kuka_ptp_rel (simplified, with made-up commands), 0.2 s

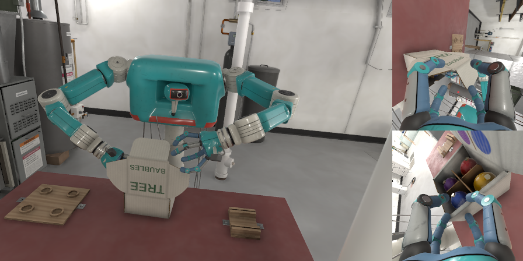R joints 49 49 -61 96 -71 41 -57, 458 -81 86, 5 82 -57, -3 -57 -82, 45, tips 0 -29 123, 29 0 123, 0 30 123, -30 0 123. L joints 74 48 -68 73 -39 53 -23, 565 83 234, 3 -87 -49, 75 -31 59, 66, tips 0 39 123, 39 0 123, 0 -40 123, -40 0 123. Torso joints 459. Base. Camera 1201 130 564, -93 -1 -36, -5 99 9

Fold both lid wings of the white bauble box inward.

R: GRIP(45.6)
L: GRIP(66.0)
